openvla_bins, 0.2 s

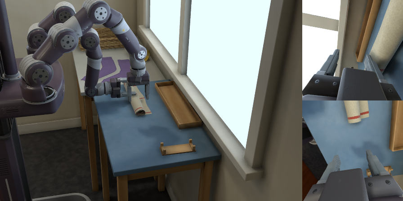R -59 -16 1700, 0 87 50, 97 -11 20, 70. L -92 -73 1943, 97 -7 22, -4 87 49, 69. Base. Camera 989, 1 -87 -50

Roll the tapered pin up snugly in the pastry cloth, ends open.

127 128 127 128 128 128 191 145 126 131 130 130 125 195 128 128 128
